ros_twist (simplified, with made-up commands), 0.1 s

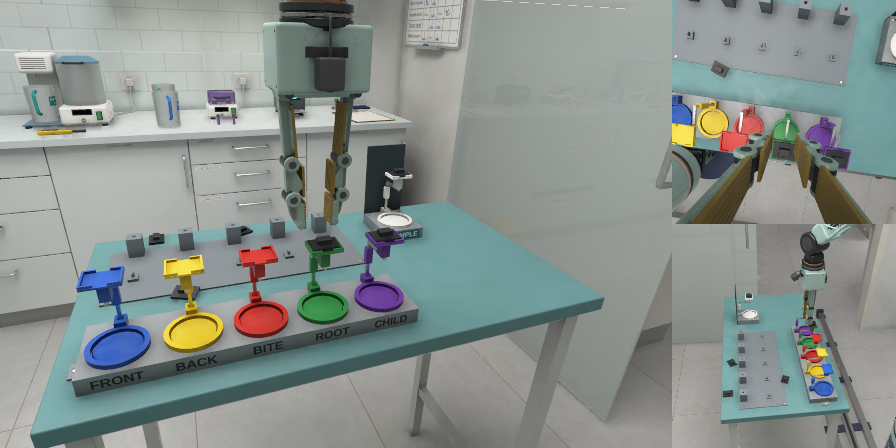R 383 -526 184, 0 0 -100, 1 -100 0, 36. Base. Camera -153 -353 411, 85 -33 -41, -35 -94 2

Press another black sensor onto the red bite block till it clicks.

twist: {linear: {x: 0.224, y: 0.035, z: -0.072}, angular: {x: -0.04, y: 0.01, z: 0.35}}
gripper: {position: 0.036}
cmd_vel: {linear: {x: 0.000, y: 0.000}, angular: {z: 0.00}}
